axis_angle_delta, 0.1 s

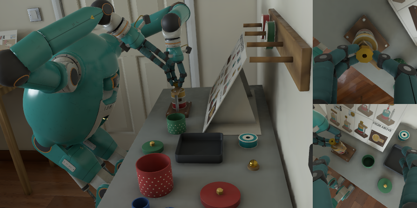R 432 -196 1032, 51 43 -74, 61 -79 -4, 126, tips 0 -75 146, 12 74 147, -12 74 147. L 436 0 883, 0 -1 -100, 74 -68 0, 21, tips 0 20 145, 12 -18 146, -12 -17 146. Base. Camera 735 -1157 1287, -30 88 -38, 95 27 -12

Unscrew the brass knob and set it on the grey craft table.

right position: 0.0 0.0 0.0
left position: 0.1 0.0 0.2; rotation: 0.00 0.00 1.00 27.5; gripper: 0.6; thumb: 0.0 -2.2 -0.9; index: 0.0 1.6 -0.6; middle: 0.0 1.5 -0.5
base: 0.0 0.0 0.0
